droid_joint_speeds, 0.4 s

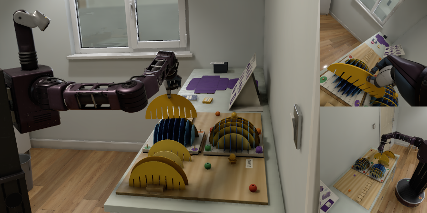R joints 91 59 -76 95 97 -64 -8, 543 -200 270, 5 6 -100, 72 69 8, 0, tips 17 33 104, 18 44 105, 5 33 54, -8 32 49, -18 32 46. Torso joints 690. Base. Camera -277 -1426 683, 51 81 -30, 84 -54 -6

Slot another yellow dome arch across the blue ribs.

[0.16, -0.79, -0.04, -0.81, -0.08, -0.07, -0.01, 1.00, 0.000, 0.000, 0.000, 0.000, 0.000, 0.000, 0.000, 0.000, 0.000, 0.000, 0.000, 0.000, 0.000, 0.000, 0.000, 0.003, 0.000, 0.000, 0.000]
